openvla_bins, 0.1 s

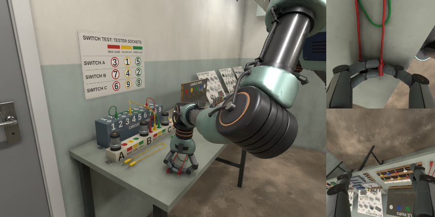R 638 -83 1015, -3 74 68, -87 31 -38, 126, tips 0 -75 146, 12 74 147, -12 74 147. L 61 236 695, -7 95 30, 94 16 -29, 6, tips 0 13 129, 12 -11 130, -12 -11 130. Base. Camera 420, 1 -96 -28

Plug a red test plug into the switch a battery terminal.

128 128 128 128 128 128 255 128 128 128 128 128 128 128 128 128 128 127 128 128 128 128 0 128 128 128 128 129 127 128 129 127 128 128 128
